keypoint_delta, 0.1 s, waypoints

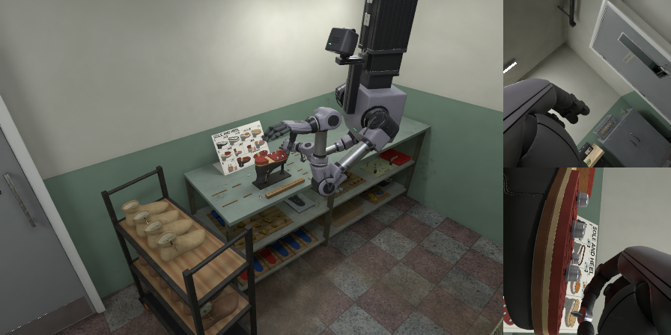R 194 1020 1845, -17 43 89, -96 -26 -5, 3, tips 15 32 108, 22 56 110, 5 44 68, -12 42 60, -27 39 54. L 77 559 1032, -61 75 -26, 76 64 8, 96, tips 15 12 123, 26 -105 124, 5 -106 125, -16 -106 122, -40 -102 103. Base. Camera 1232, -2 54 84, 100 3 0

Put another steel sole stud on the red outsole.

R500501501495499500504502500t501503499i500497498m500500500r500500500l500500500 L500499500500500501500501500 B500500500
